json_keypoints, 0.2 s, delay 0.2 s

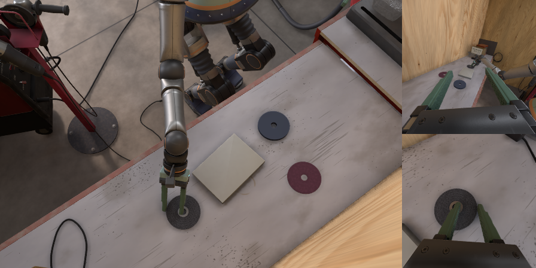R 482 -687 16, 36 -53 -77, -83 -56 -1, 42. L 426 42 303, 21 -97 -7, -94 -22 28, 80. Camera 748 -747 1095, -32 25 -91, 70 71 -6
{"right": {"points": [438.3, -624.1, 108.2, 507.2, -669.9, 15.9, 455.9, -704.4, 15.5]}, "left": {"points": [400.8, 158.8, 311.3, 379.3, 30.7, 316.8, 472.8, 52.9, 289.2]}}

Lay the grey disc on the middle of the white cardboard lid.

{"right": {"points": [437.3, -612.6, 148.8, 503.9, -658.6, 56.4, 460.8, -689.4, 55.8]}, "left": {"points": [400.9, 158.5, 311.3, 379.5, 30.4, 316.8, 473.0, 52.6, 289.1]}}
